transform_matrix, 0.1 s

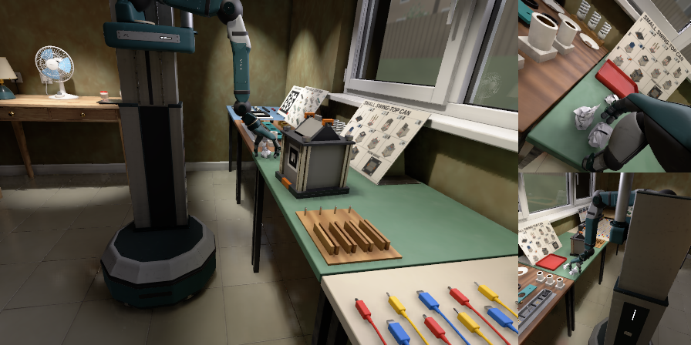R 126 505 722, 0 0 -100, 16 99 0, 69, tips 15 4 124, 24 89 125, 6 89 126. Base. Camera 1277 213 1095, -91 21 -36, 20 98 5
matrix: -0.988 0.157 0.001 0.126 0.157 0.988 -0.003 0.505 -0.001 -0.003 -1.000 0.722; gripper: 0.069; thumb: 0.015 0.004 0.124; index: 0.024 0.089 0.125; middle: 0.006 0.089 0.126
base: 0.000 0.000 0.000

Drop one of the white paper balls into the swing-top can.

matrix: -0.988 0.157 0.001 0.126 0.157 0.988 -0.002 0.505 -0.002 -0.002 -1.000 0.721; gripper: 0.050; thumb: 0.015 0.017 0.124; index: 0.024 0.077 0.125; middle: 0.006 0.077 0.126
base: 0.000 0.000 -0.001
